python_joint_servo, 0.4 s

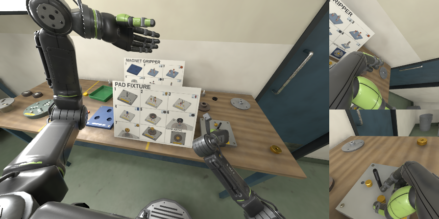R joints 20 17 -42 120 -34 -109 124, 487 -179 950, 74 6 -67, 12 -99 4, 13, tips 16 26 125, 15 63 126, 7 44 68, -10 42 60, -22 40 54. L joints 71 32 -12 109 77 -88 115, 482 114 1374, 10 -99 -7, -90 -11 42, 96, tips 15 12 123, 21 -106 124, 4 -106 125, -13 -107 122, -28 -104 102. Torso joints 457. Base. Head 10 44. Camera 104 16 1431, 71 13 -69, 17 -98 0
right.servo_j([0.355, 0.296, -0.742, 2.093, -0.597, -1.895, 2.166])
right.gripper.move(0.013)
right.move_thumb(0.016, 0.026, 0.125)
right.move_index(0.015, 0.063, 0.126)
right.move_middle(0.007, 0.044, 0.068)
right.move_ring(-0.010, 0.042, 0.060)
right.move_little(-0.022, 0.040, 0.054)
left.servo_j([1.238, 0.560, -0.204, 1.907, 1.347, -1.528, 2.002])
left.gripper.move(0.096)
left.move_thumb(0.015, 0.012, 0.123)
left.move_index(0.021, -0.106, 0.124)
left.move_middle(0.004, -0.106, 0.125)
left.move_ring(-0.013, -0.107, 0.122)
left.move_little(-0.028, -0.104, 0.102)
torso.move(0.457)
base.move(0.000, 0.000, 0.000)
head.move(0.175, 0.760)

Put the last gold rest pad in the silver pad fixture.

right.servo_j([0.384, 0.357, -0.720, 2.218, -0.450, -1.799, 2.040])
right.gripper.move(0.016)
right.move_thumb(0.015, 0.025, 0.125)
right.move_index(0.015, 0.070, 0.126)
right.move_middle(0.006, 0.043, 0.073)
right.move_ring(-0.010, 0.042, 0.064)
right.move_little(-0.022, 0.040, 0.058)
left.servo_j([1.241, 0.560, -0.204, 1.905, 1.347, -1.528, 2.002])
